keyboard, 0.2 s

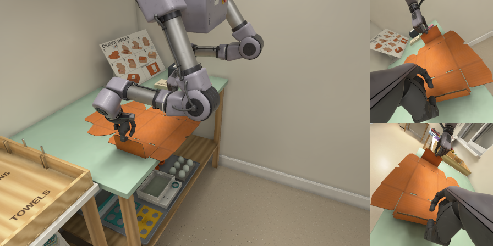R -38 616 1221, 7 100 6, -72 9 -69, 8, tips 16 31 108, 22 64 109, 5 44 74, -11 40 66, -27 37 60. L -232 616 860, -2 100 -8, -17 -9 -98, 8, tips 16 -31 108, 22 -64 109, 5 -44 75, -11 -40 66, -27 -38 59. Base. Camera 1430, 0 53 84, 100 1 0

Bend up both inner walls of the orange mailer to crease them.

R> x1 L> a1 thumb 0 1 -1
